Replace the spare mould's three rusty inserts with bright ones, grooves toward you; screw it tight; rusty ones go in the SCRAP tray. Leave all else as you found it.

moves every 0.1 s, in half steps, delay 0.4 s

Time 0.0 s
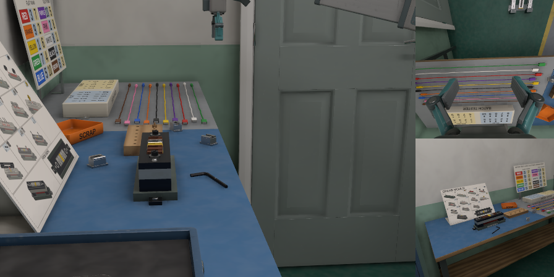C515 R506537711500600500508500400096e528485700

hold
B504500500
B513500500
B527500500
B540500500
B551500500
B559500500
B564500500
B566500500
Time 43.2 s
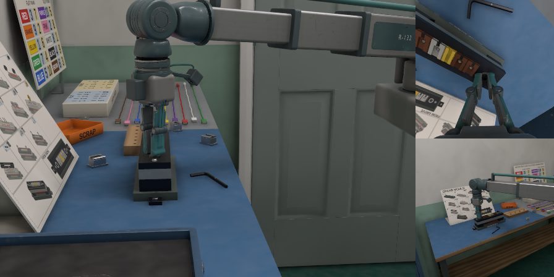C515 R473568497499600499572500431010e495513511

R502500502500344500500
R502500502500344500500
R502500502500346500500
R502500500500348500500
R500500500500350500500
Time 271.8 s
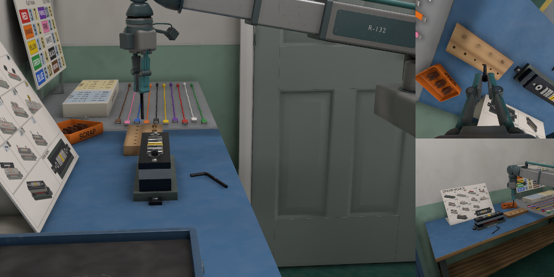C515 R460553578500600500578500437010e485500580

R526480401500360500500
R526478401500360500500
R526480401500360500500
R525488405500364500500
R523496413500374500500
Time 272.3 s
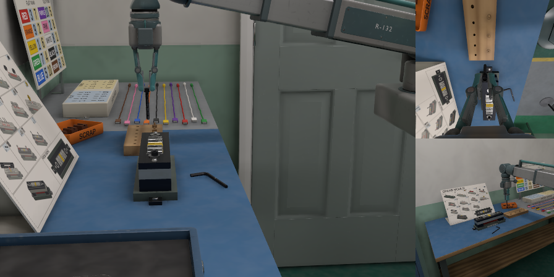C515 R464549560500600500598500521010e488497566

R518502437500410500500
hold
hold
hold
hold
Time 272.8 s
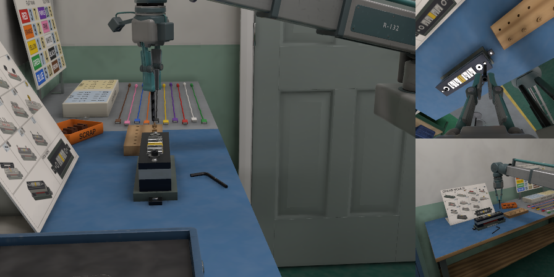C515 R470546539499600500533500594010e493495547

hold
R500514498
R498528498
R498534498
R498530498500498500500
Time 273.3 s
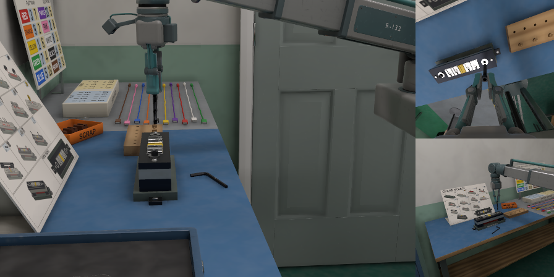C515 R470547536499600500520500598010e493495545

R500524500
R500522500
R500516500
hold
hold
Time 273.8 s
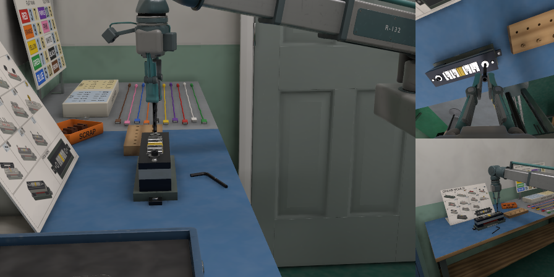C515 R470552536500600500519500598010e493499545

hold
R500508500
R500516502
R502524502
R502526502
R502520502
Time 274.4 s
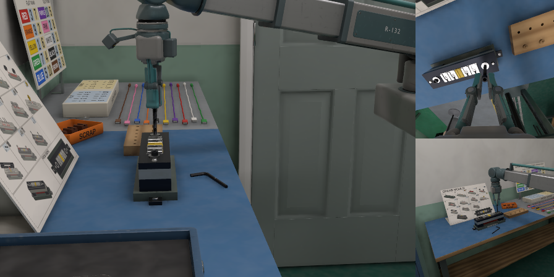C515 R470554536500600500519500598010e493501545

hold
hold
R500500500
hold
hold
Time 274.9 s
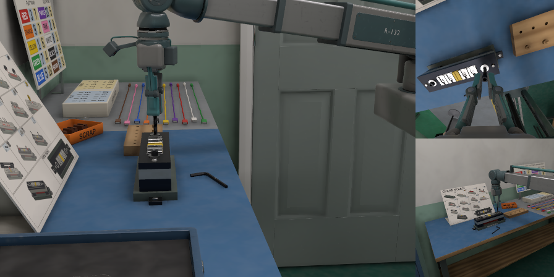C515 R470558536500600500519500598010e493505546

R500514500
R500528500
R500542500
R500544500
R500536500
R500526500
R500514500
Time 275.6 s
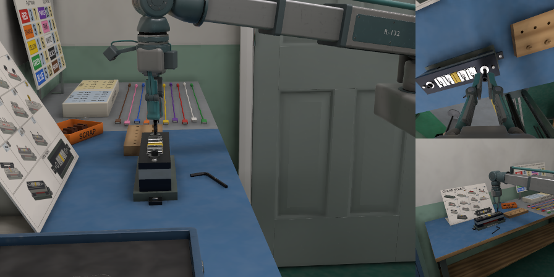C515 R470562536500600500519500598010e494508546

hold
hold
R500502500500548500500
R500502500500596500500
R500502500500636500500
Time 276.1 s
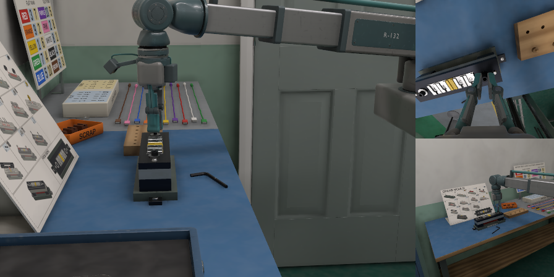C515 R470567536500600500519500598011e494512546

R500502500500652500500
R500502500500656500500
R500502500500656500500
R500502500500656500500
R500502500500656500500
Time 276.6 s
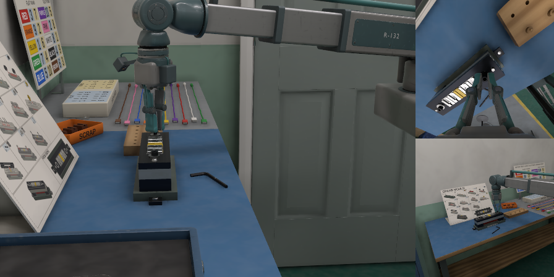C515 R470567536500600500563500578010e494512546

R500502500500656500500
R500502500500656500500
R500502500500656500500
R500502500500656500500
R500502500500656500500
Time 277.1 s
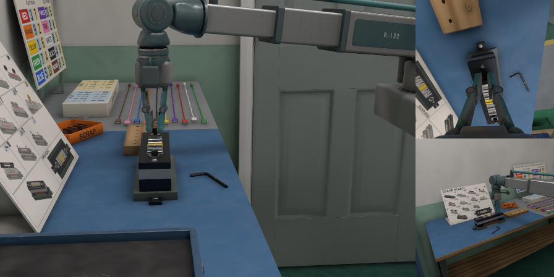C515 R470567536500600500598500481010e493513546

R500502500500656500500
R500502500500656500500
R500502500500656500500
R500502500500656500500
R500502500500656500500
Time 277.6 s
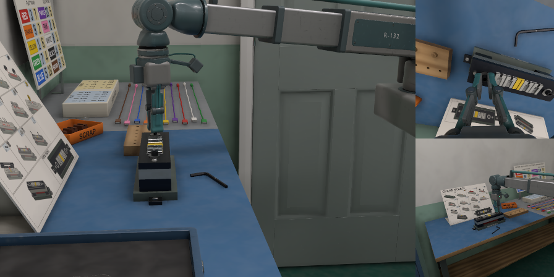C515 R470567536500600500530500405010e493513546

R500502500500656500500
R500502500500656500500
R500502500500656500500
R500502500500658500500
R500502500500658500500
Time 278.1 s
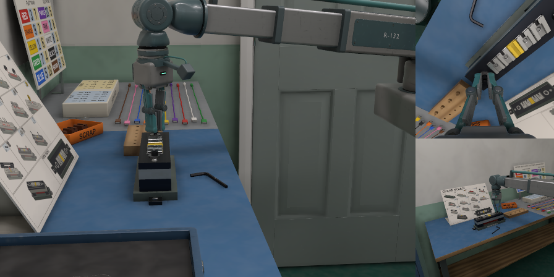C515 R470567536500600500430500429010e493513546

R500502500500654500500
R500502500500642500500
R500502500500622500510
R500502500500584500508
hold
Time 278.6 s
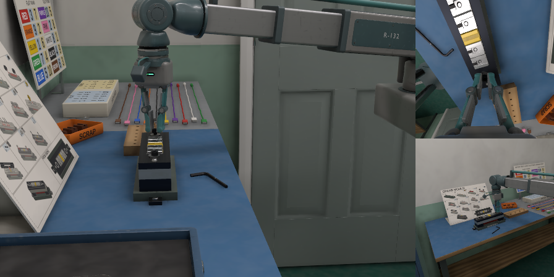C515 R470567536500600500404500528010e493513546

hold
hold
hold
hold
hold
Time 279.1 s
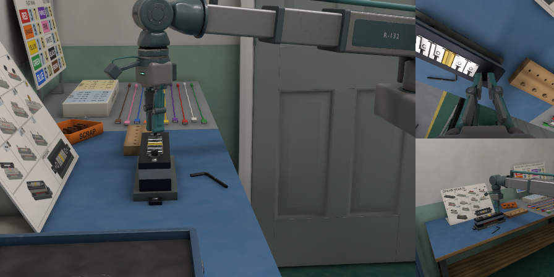C515 R470567536500600500442500582010e493513546

R500500500500492500500
R500498500500450500500
R500500500500402500500
R500500500500364500500
R500500500500346500500
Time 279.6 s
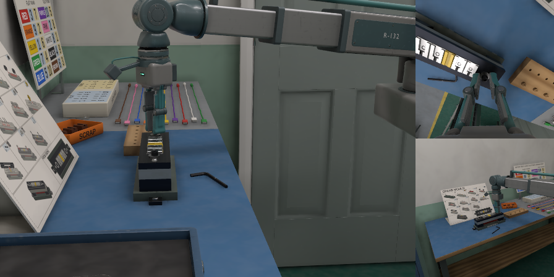C515 R470567536500600500442500582019e494513546

R500500500500340500500
R500500500500338500500
R500500500500338500500
R500500500500340500500
R500500500500340500500
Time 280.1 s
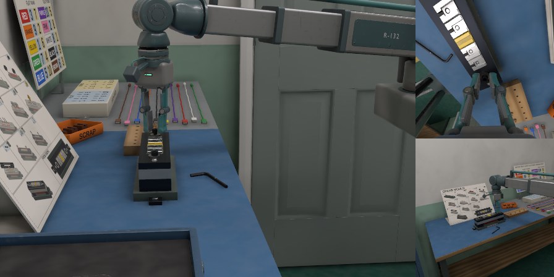C515 R470567536500600500401500512019e493513546

R500500500500338500500
R500500500500338500500
R500500500500338500500
R500500500500338500500
R500500500500338500500
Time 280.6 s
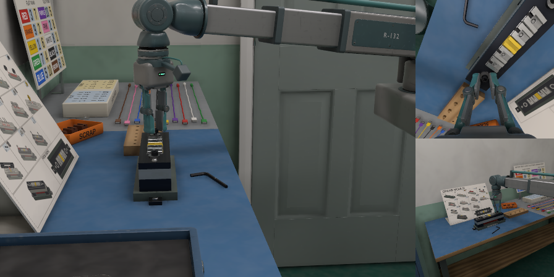C515 R470567536500600500446500416019e493513546

R500500500500338500500
R500500500500338500500
R500500500500338500500
R500500500500340500500
R500500500500340500500
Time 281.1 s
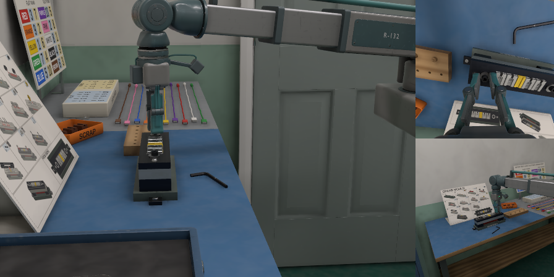C515 R470567536500600500542500409019e493513546

R500500500500340500500
R500500500500338500500
R500500500500338500500
R500500500500338500500
R500500500500346500500
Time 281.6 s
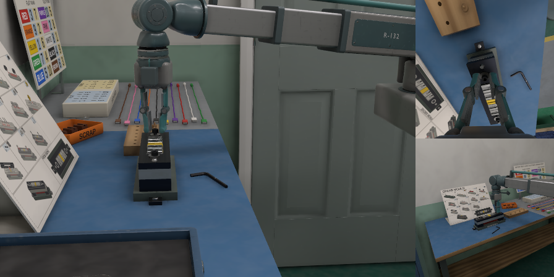C515 R470567536500600500600500498019e493513546

R500500500500388500500
R500500500500436500481
hold
hold
hold
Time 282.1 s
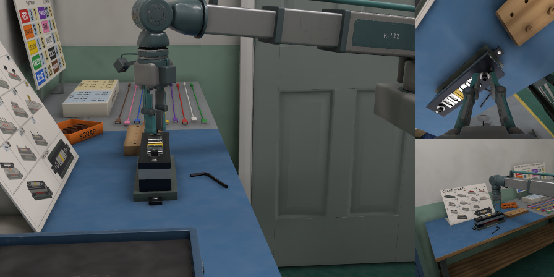C515 R470567536500600500548500588019e493513546

hold
hold
hold
hold
R500500500500546500500
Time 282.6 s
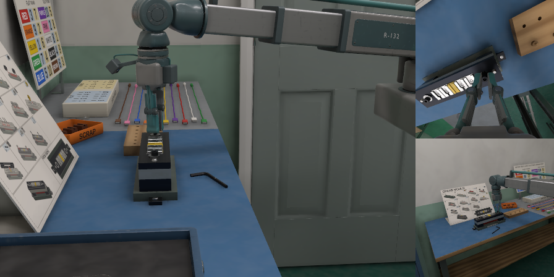C515 R470567536500600500531500595011e493513545

R500500500500594500500
R500500500500632500500
R500500500500646500500
R500500500500650500500
R500500500500652500500
R500500500500652500500
R500500500500654500500
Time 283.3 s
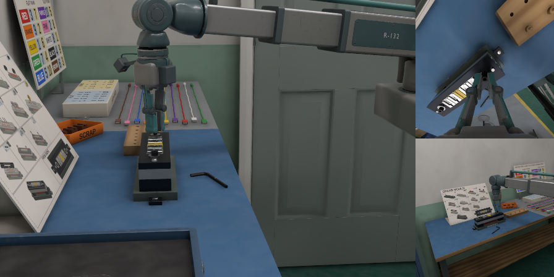C515 R470567536500600500564500577010e493513546

R500500500500654500500
R500500500500654500500
R500500500500652500500
R500500500500652500500
R500500500500652500500
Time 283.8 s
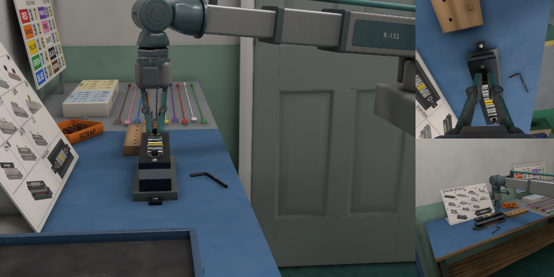C515 R470567536500600500599500483010e493513546

R500500500500652500500
R500500500500652500500
R500500500500652500500
R500500500500654500500
R500500500500654500500
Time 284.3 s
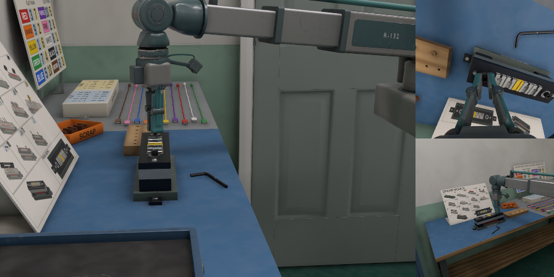C515 R470567536500600500524500403010e493513546

R500500500500654500500
R500500500500652500500
R500500500500652500500
R500500500500652500500
R500500500500652500500
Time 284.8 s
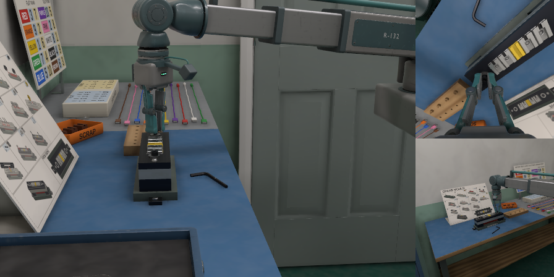C515 R470567536500600500427500432010e493513546

R500500500500650500500
R500500500500638500500
R500500500500620500510
R500500500500582500508
hold
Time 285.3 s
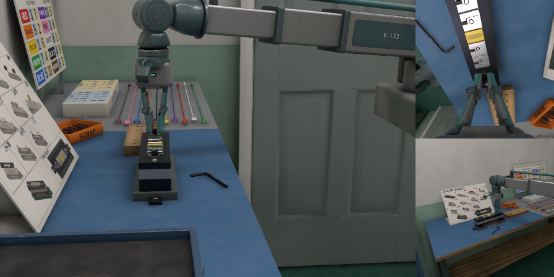C515 R470567536500600500402500519010e494513546

hold
R500502500500496500500
R500500500500452500500
R500500500500402500500
R500500500500364500500
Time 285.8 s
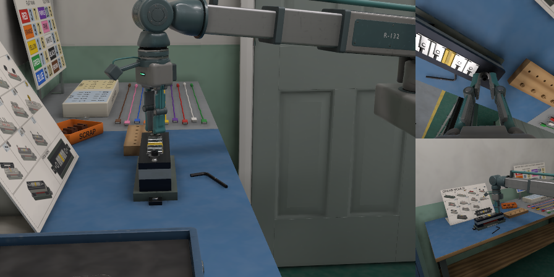C515 R470567536500600500442500581019e494513546

R500500500500346500500
R500500500500342500500
R500500500500340500500
R500500500500340500500
R500500500500338500500
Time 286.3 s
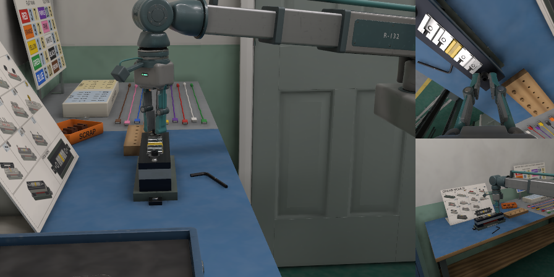C515 R470567536500600500410500543019e494513546

R500500500500338500500
R500500500500338500500
R500500500500338500500
R500500500500338500500
R500500500500338500500
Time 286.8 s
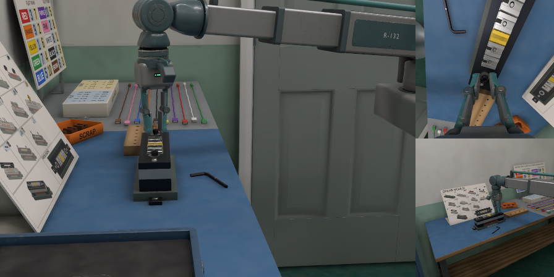C515 R470567536500600500415500448019e494513546

R500500500500338500500
R500500500500338500500
R500500500500338500500
R500500500500338500500
R500500500500340500500
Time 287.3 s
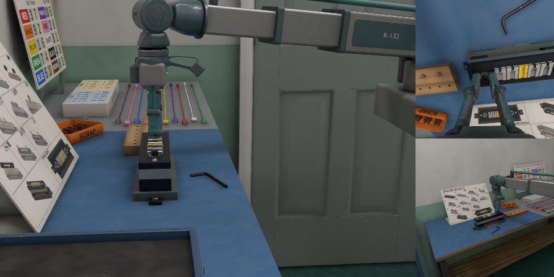C515 R470567536500600500510500400019e493513546

R500500500500340502500
R500500500500340502500
R500500500500338502500
R500500500500338500500
R500500500500338500500
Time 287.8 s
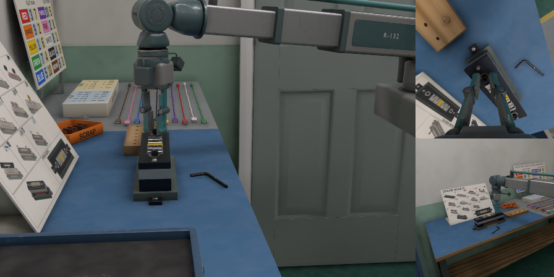C515 R470567536500600500597500476019e493513546

R500500500500346500500
R500500500500388500500
R500500500500436500481
hold
hold
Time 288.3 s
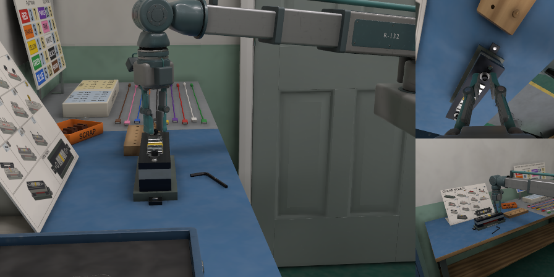C515 R470567536500600500573500569019e493513546

hold
hold
hold
hold
hold
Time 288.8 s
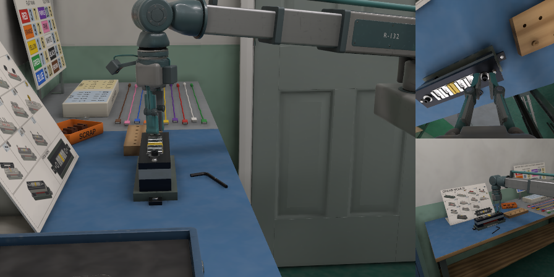C515 R470567536500600500531500595011e493513546

R500500500500546500500
R500500500500594500500
R500502500500632500500
R500502500500646500500
R500502500500650500500
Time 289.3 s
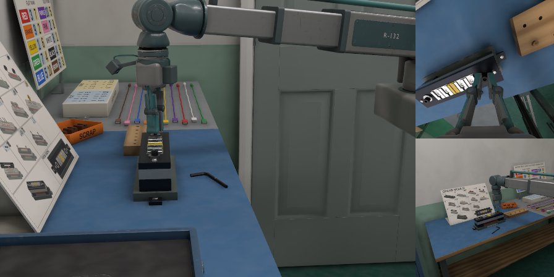C515 R470567536500600500531500595011e493513546

R500500500500652500500
R500500500500652500500
R500500500500654500500
R500502500500654500500
R500502500500654500500
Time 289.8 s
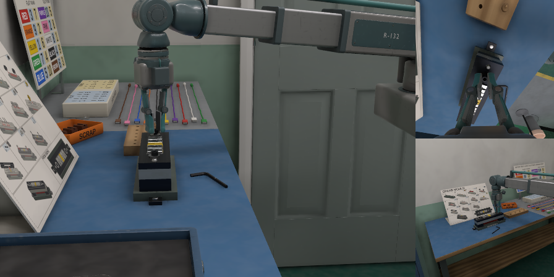C515 R470567536500600500594500535011e493513546

R500502500500652500500
R500502500500652500500
R500502500500652500500
R500502500500652500500
R500502500500652500500
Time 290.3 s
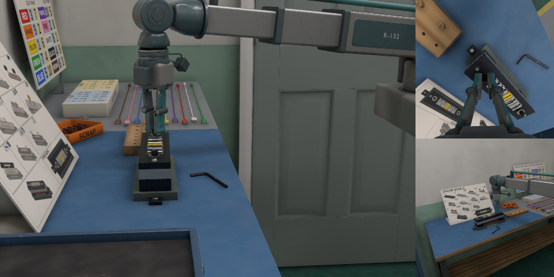C515 R470568536500600500576500435011e494513546

R500502500500652500500
R500502500500654500500
R500500500500654500500
R500500500500654500500
R500500500500652500500
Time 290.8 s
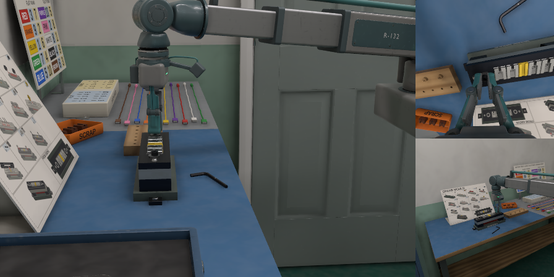C515 R470568536500600500482500402010e494513546

R500502500500652500500
R500502500500652500500
R500502500500652500500
R500502500500650500500
R500502500500638500500
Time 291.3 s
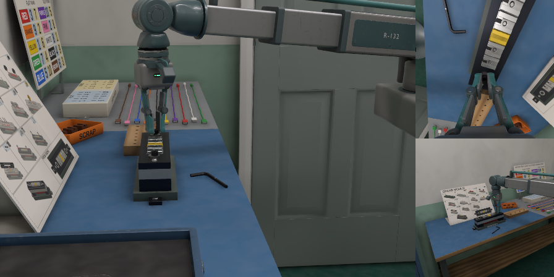C515 R470568536500600500405500468010e493513546

R500502500500620500510
R500502500500582500508
hold
hold
R500498500500496500500
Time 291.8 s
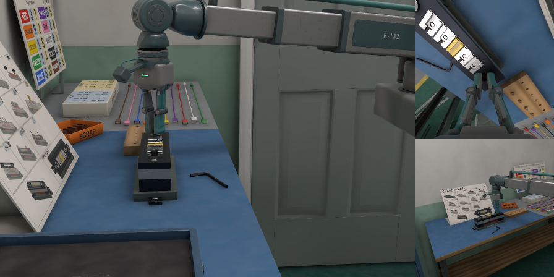C515 R470568536500600500428500569010e493513546

R500498500500452500500
R500500500500402500500
R500500500500364500500
R500500500500346500500
R500500500500342500500
